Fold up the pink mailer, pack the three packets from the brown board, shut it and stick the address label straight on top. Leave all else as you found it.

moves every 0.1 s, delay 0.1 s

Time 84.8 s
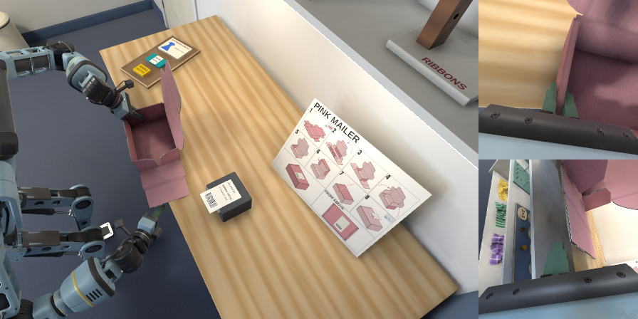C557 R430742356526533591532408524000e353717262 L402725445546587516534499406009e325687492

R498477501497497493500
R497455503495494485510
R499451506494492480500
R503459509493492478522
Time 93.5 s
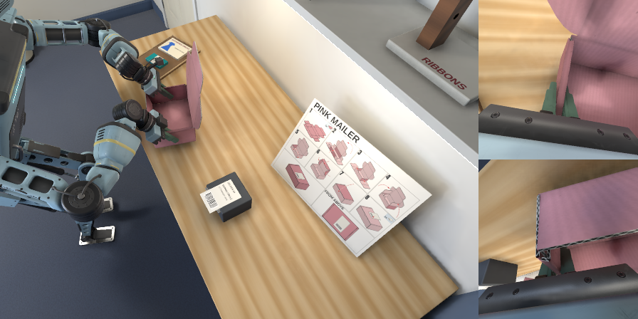C557 R440721414555583511480500598008e394681333 L429721470555583511520499402009e354684526

B500508493
hold
hold
R500500499
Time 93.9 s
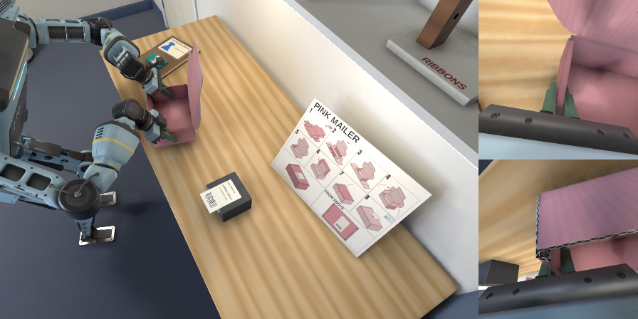C557 R440721414555583510481500598008e392681334 L430720470555583510519499402009e355684528

hold
hold
R500510500500500499508 L500510500500500499508
R500519500500500498500 L500519500501501498500
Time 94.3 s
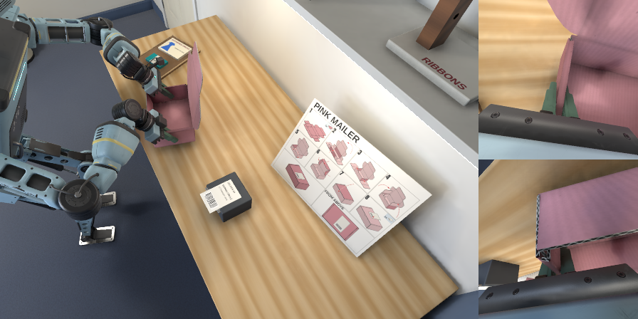C557 R440722414555583510482500598009e392682334 L430722470555583510519499402009e355684528

R500520500499501498500 L500520501503500499500
R500514499497501499500 L499514501505499500500
R499513498496502500500 L499515501505499501508
R499514498496502500500 L498519502506498502510
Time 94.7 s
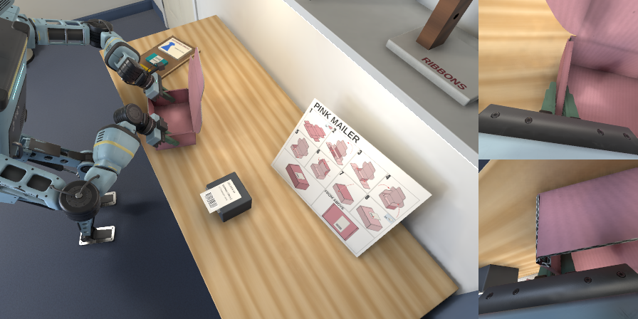C557 R440726414557581509482502598010e391684334 L430726471557581513519502402011e354686527

R499513499496502500508 L498519503509497503503
L499517503511497503500
L500518503511496502504
L499520505511495501509e508502487
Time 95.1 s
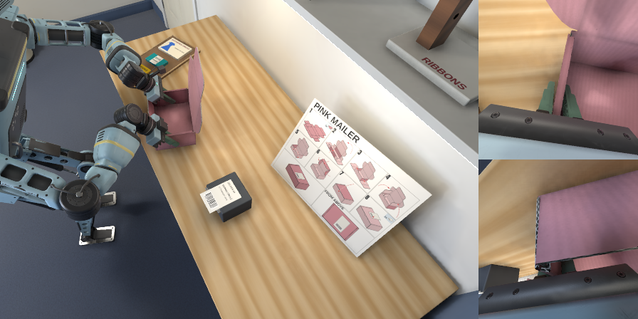C557 R440727413557582508483503598010e392684335 L429728472552582524522515404025e357686523

L500520504509496500500e507501489
L501520502
hold
L501520502
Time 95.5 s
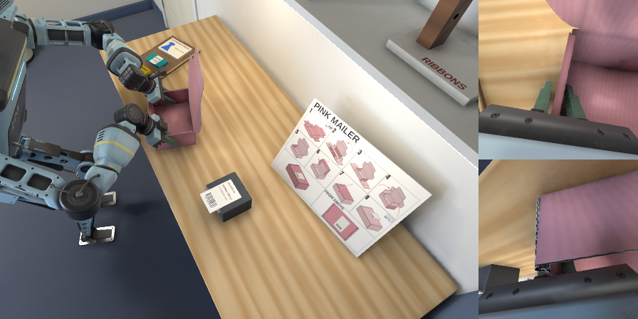C557 R440727413557581508483503598010e392684335 L429728472551582527522518404025e359684522

hold
hold
hold
R498503500498501500522 L499507500504497498507
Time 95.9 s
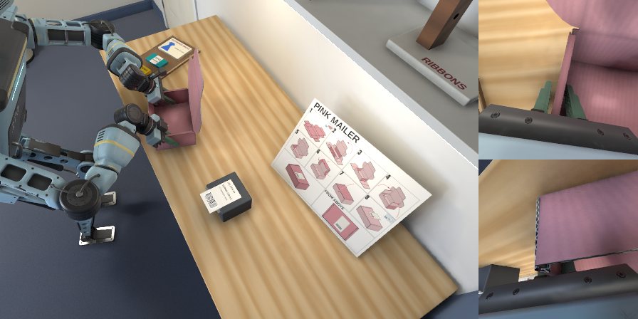C557 R440727413557582507483503598010e392684335 L429728472550582527522518404026e359684522

R495493500 L496494498e506488499
R485477499498501500500 L487478492e510474501
R475463498498501500500 L478463487e511468501
R471459497496502501500 L473455483500499499500e512461500
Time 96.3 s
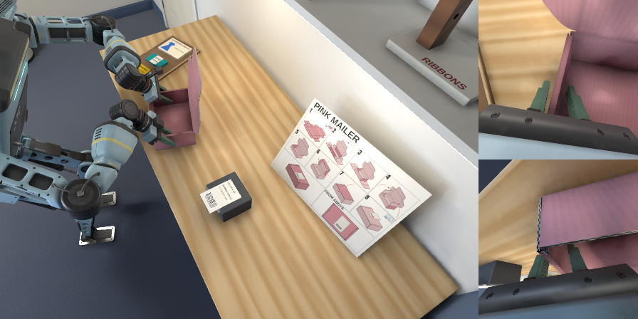C557 R434718413557582505483505598032e393681335 L424720469551581530524521405032e362675522

R475465498492503503468e511477513 L475458484499499503468e512456498
R488477501489504504500e513471522 L488472494499498505500e508467498
R500491502488505504500e512472525 L502488504499498506500
R507502502492504503500e507482517 L509501507499499505500
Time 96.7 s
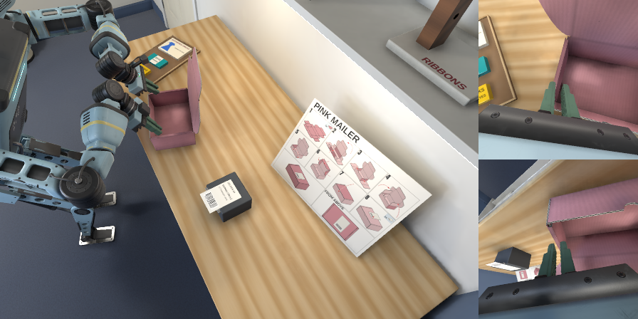C557 R429708413553584489489520597000e398670342 L419708467545584530525521405000e365662522

R508507502e503490507 L509507504
R505509500499500501500e501495502 L505509500
R502508500e501496500 L502510500
L500510500
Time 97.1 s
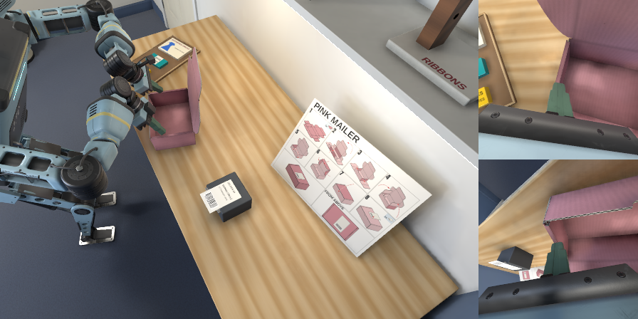C557 R431711413552585488489521597000e399667344 L421711467544585530524521405000e365664522

R499502500 L500510501
L500511500
L500514500
L500515501
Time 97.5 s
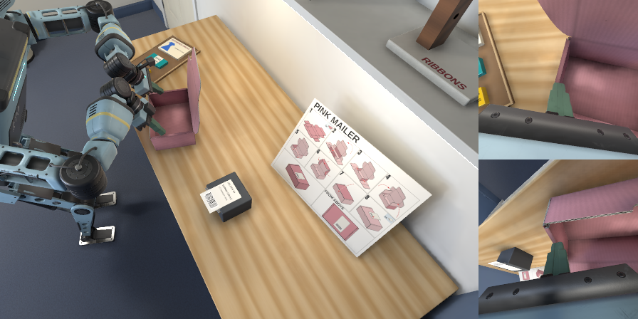C557 R430711413552585488489521597000e399667344 L421712467545584530525521405000e365664522

hold
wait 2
R502501501
R503501501
hold
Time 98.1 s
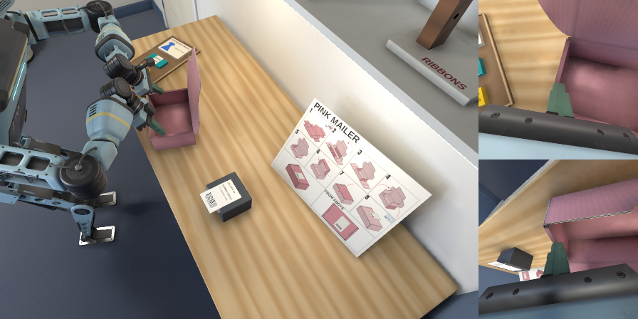C557 R430712413552585488489521597000e399667344 L421712467545584531525521405000e365664522

R502501500
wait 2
R501504501 L500508501
R501508501 L500503501
R501510500 L500502501
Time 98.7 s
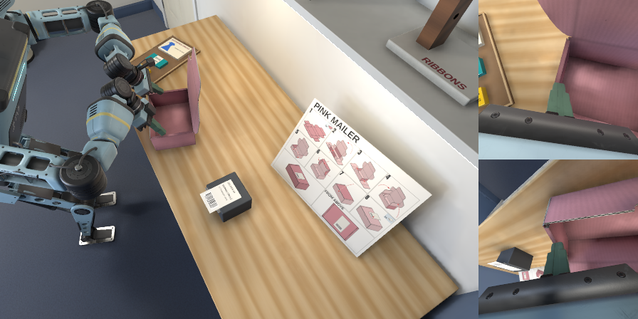C557 R430712413552585488489521597000e398667344 L421712467544584530524521405000e365664522

R501513499
R501514499
R501515499
hold
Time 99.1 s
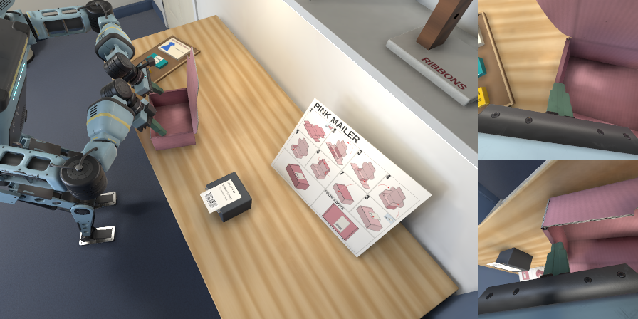C557 R430713414553584488489521597000e398668344 L420712467544584530524521405000e365664522

hold
R497495499500500502534 L496490500500500501534
R494480498501502503540 L492479501499498501540
R496474493509514507539e501483492 L492480512496487499540
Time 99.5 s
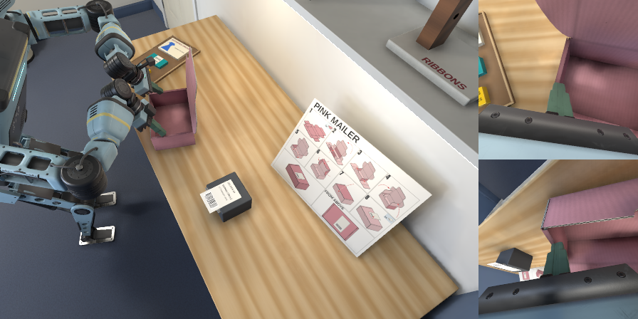C557 R429709413551585487490520597019e399666344 L419708468544585530525520405018e365662523

R498481488518527513500e499488486 L491492525493477499540e492490513
R501487487522534516500 L493498532491472499540e490490517
R501489487522535517500 L493499534491470498540e488488519
R501489486521534517500 L492499538491470498540e485492521
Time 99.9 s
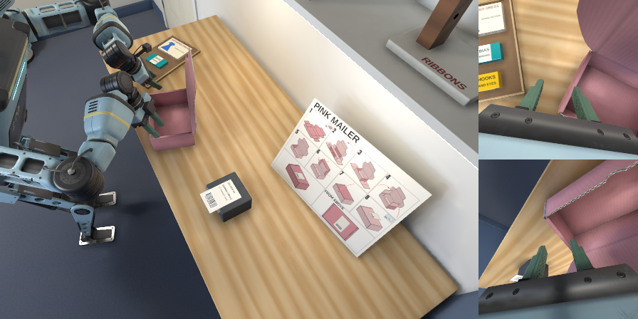C557 R429703408528596496533495594044e398665337 L416706480533588534560509420075e361658529

R501488486521534516500 L493497543491471498535
R501490487522534516500 L494500545490471499500
R502488487522534516500 L497500545490470499500
R502488488522533517500 L499500540491471499500
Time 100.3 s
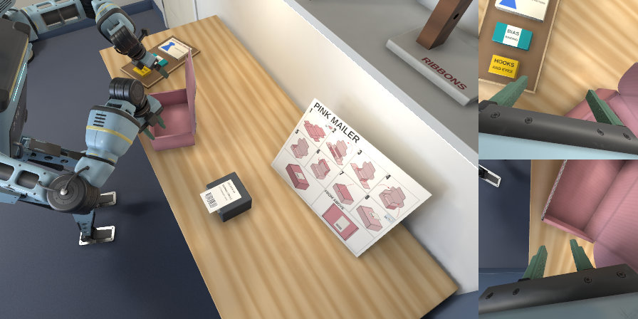C557 R429697402508598518577482561044e394669327 L414705499520592533588498453110e353658539

R503487489521534517500 L501500536491471499500
R503488490519533520500 L503501537491471499500
R504487491516532523500 L504501542491471498500
R505487493513530527500 L505502548491471498500
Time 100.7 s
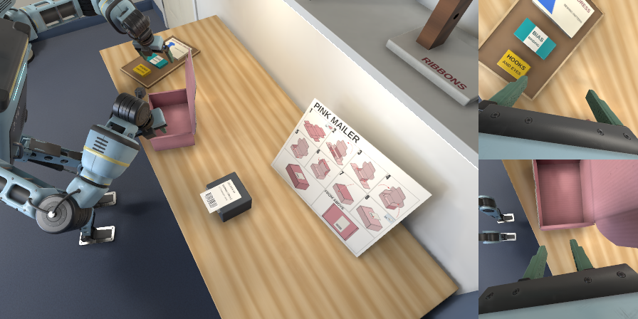C557 R430692398498591541598494519044e389673319 L415705513509596527599494490110e347659544

R505486494512529530500 L505502551491471498500
R505486495512528532500e497501496 L506502552491471498500
R506486496512528532500 L505501550491471499500
R507485496511528531500 L505501547492471498500
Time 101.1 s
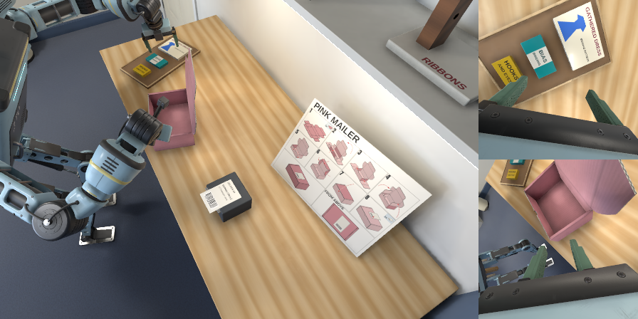C557 R433685396481575564587543475044e388673317 L417706537501599514592494539110e342660548

R507486496511528531500 L505502543492471498500
R507484497512528531500 L504502537491471498500
R507485497512527531500 L503506530492474498500
R507485496512528531500 L503522528496484499500
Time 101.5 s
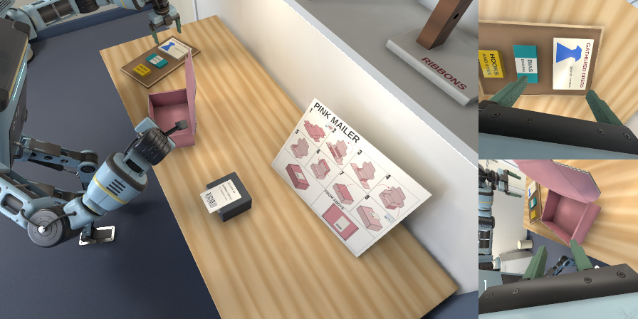C557 R436679395482554582543580458044e384677313 L419707553500600501568499574110e343660547

R507486497511526529500 L503536526
R504491498507516519500 L502528517
L501511506
R500499500
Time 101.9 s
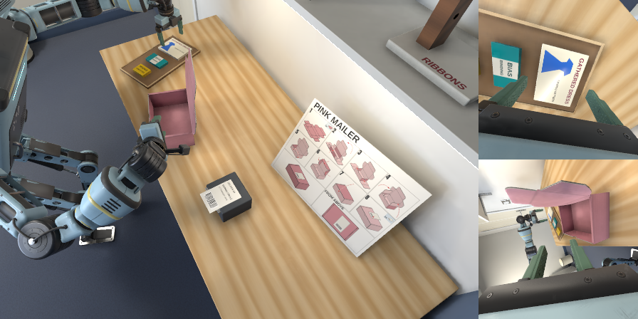C557 R437675394490541591508591460044e380678308 L420717560500600500564500577110e344663546

R500500500500500500500
hold
hold
hold
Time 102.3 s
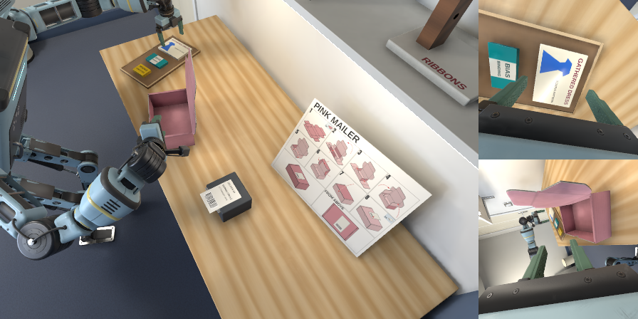C557 R437674394490541591508591460044e380678308 L420717560500600500564500577110e344663546

hold
R499500500
hold
R499500500
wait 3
L502508498
L504517497
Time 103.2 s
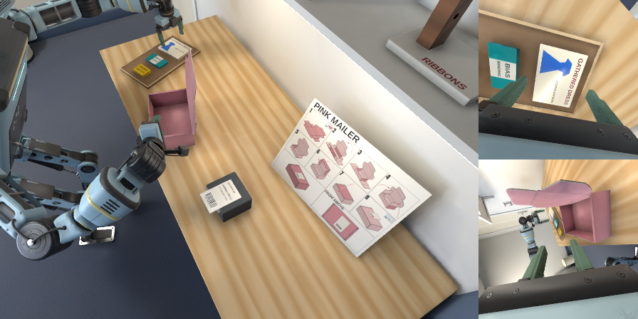C557 R437674394490541591508591460044e380679308 L420718560500600500564500577110e344664545

L503524497
L501523499
L500519500
L500514501500500500478
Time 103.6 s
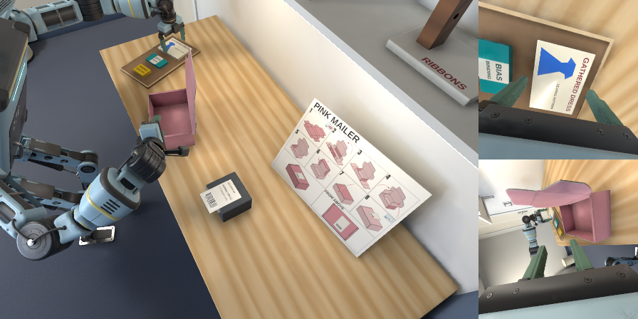C557 R437675394490541591508591460044e380679308 L421728559500600500564500577110e346668544

L500507500
hold
L500502500
L500500500
L500488500
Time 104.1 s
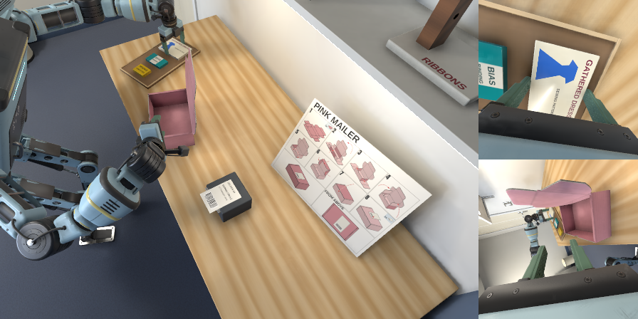C557 R437674394490541591508591460044e380679308 L421729559500600500564500577097e346668543

L500472499
L499453496
L498443487500501500500
L496454466500507500500
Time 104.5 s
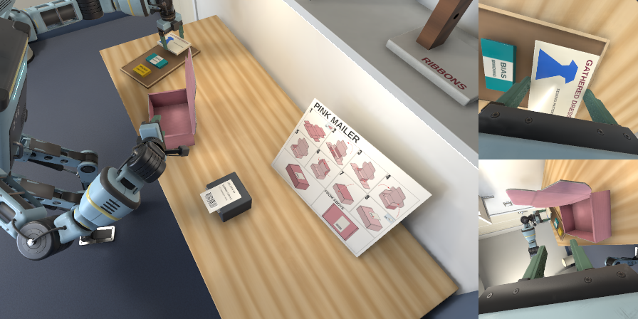C557 R437674394490541591508591460044e380679308 L421712557500600500565500576097e344661546

L494474445499513500500
L492491433499515501500
L491498431500515501500
L491500429499515501500e507502495
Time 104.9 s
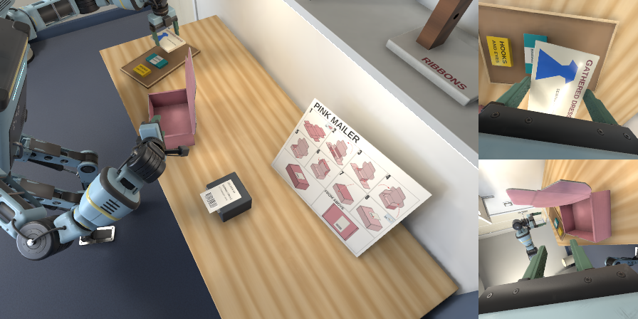C557 R437675394490541591508591460044e380679308 L417705531500600501579499562097e342661547

L492501429499515501500
L493500429499516500500
L496500428499516500500
L501500429500514500500
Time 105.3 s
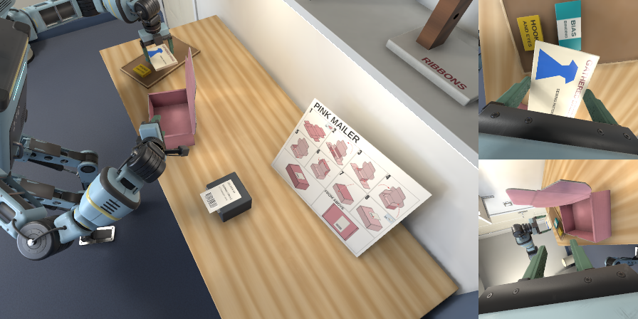C557 R437674394490541591508591460044e380679308 L414704501500600500591500542097e349662542

L507501430500511501500
L513500431500509500500
L517500432499509500500
L519501432499509500500
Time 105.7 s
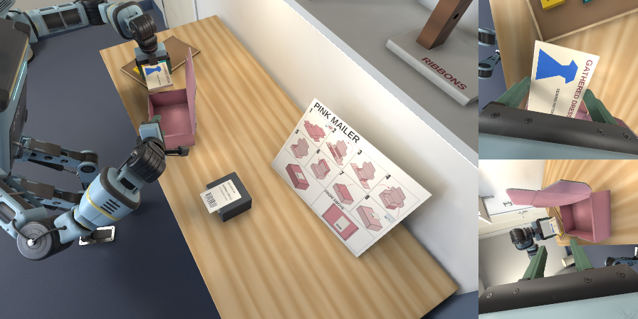C557 R437675394490541591508591460044e380679308 L419705472500600500596500528097e364663524

L520502434500509500500
L522503434500506499500
L522504439
L514503462
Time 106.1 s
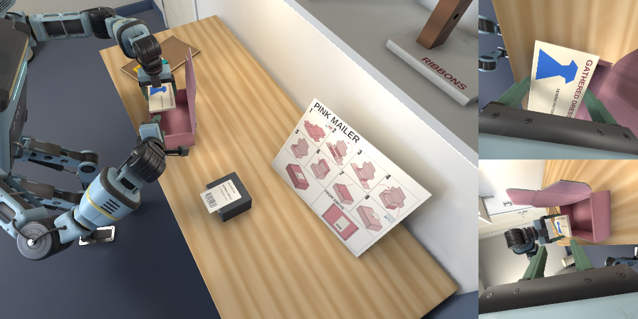C557 R437675394490541591508591460044e380679308 L427706444499600500598501520097e375662499

L505501487
hold
hold
hold
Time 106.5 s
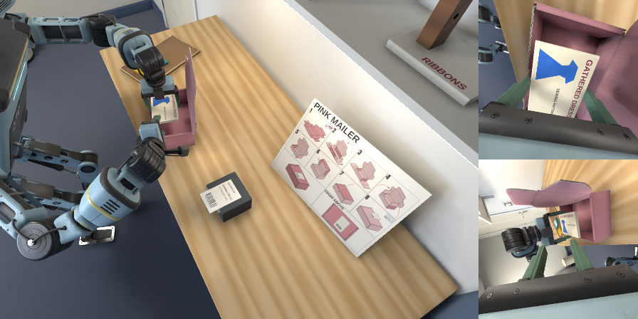C557 R437674394490541591508591460044e380679308 L428706441500600500598500520097e375661496

hold
L502506503500499500500
L504515505500497500500
L504528504
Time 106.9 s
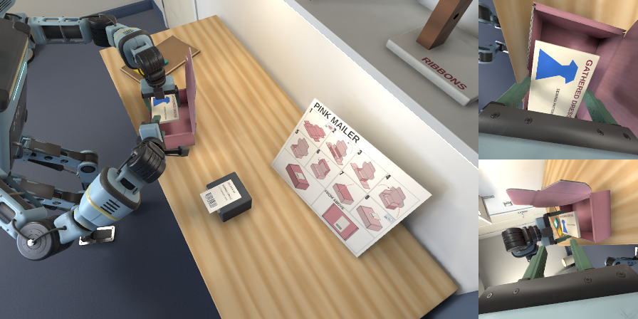C557 R437674394490541591508591460044e380679308 L429709442500600500598500522097e375663496

L502537501
L500542500
L500540500
L500530500
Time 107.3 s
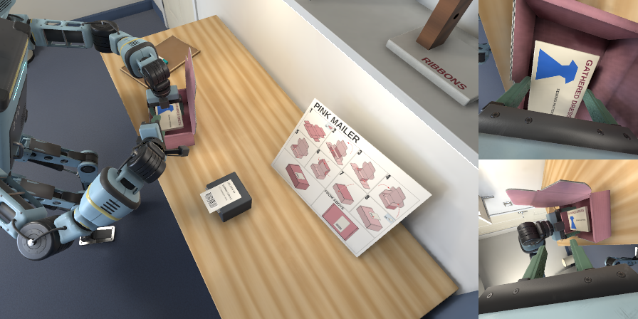C557 R437675394490541591508591460044e380679308 L430724442500600500597500523097e374671495

L500518500500500500510
L500508500500500500509
hold
hold
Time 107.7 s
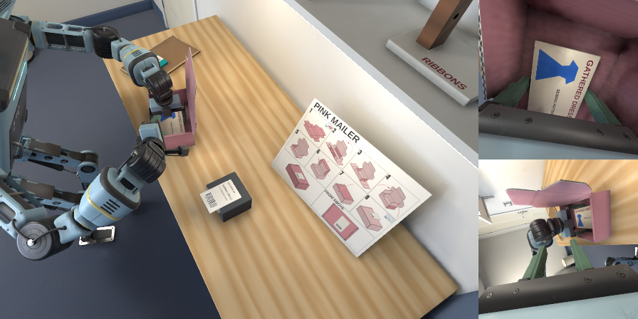C557 R437674394490541591508591460044e380679308 L430731442500600500597500523106e373673495

L500497501
L499479500
L499460500
L499451499
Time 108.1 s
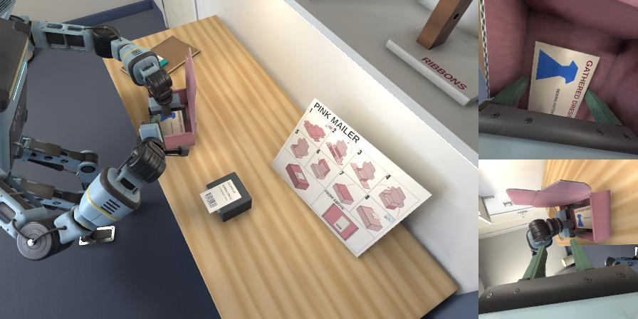C557 R437675394490541591508591460044e380679308 L430722442500600500597500523106e374669496

L497453503500500500465
L486463520
L475476541
L473487555500496500500
